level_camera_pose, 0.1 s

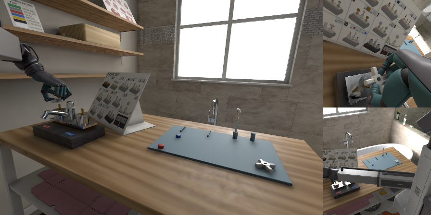R -442 140 664, 0 100 1, 96 0 29, 3, tips 18 31 104, 18 64 105, 7 33 70, -8 29 64, -17 31 56. Base. Camera 273, 1 22 98, 100 -3 0
R390535416500600501596500529003t500500500i500500500m500500500r500500500l500500500 B500500500

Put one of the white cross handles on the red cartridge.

R390536416499600498596502528000t500503498i501495498r500500499l501500501
